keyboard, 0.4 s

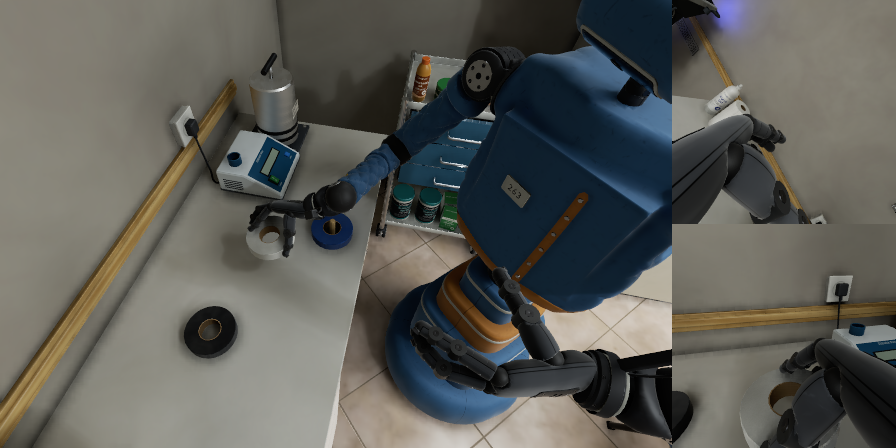R -158 767 543, -47 78 -41, -75 -11 65, 96, tips 18 -15 121, 28 96 126, 6 114 123, -18 111 119. L 151 394 185, -55 -2 84, 83 -14 54, 96, tips 17 13 122, 29 -106 123, 6 -107 125, -18 -107 121. Camera 881, 1 79 61, 100 -1 0

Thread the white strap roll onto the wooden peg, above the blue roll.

R> d50 r9 w51 k1 e7 x8 thumb -2 0 -1 ring 0 -1 0
